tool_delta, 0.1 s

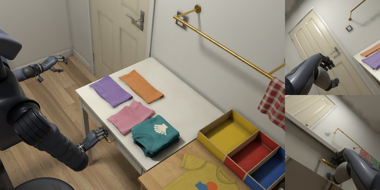R -152 1373 1096, 69 44 58, 34 -90 28, 31, tips 15 24 125, 21 70 125, 4 70 125, -13 70 121, -27 73 109. L -422 1185 1467, 61 64 47, -47 77 -43, 38, tips 15 -20 124, 21 -73 125, 4 -74 125, -13 -74 122, -28 -75 109. Base. Camera 2095, 4 69 72, 100 -6 0

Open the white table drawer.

R500500500500500500494t500505500i500497500m500495500r500496500l500496500 L500500500500500500499t500500500i500500500m500500500l500500500 B500500500
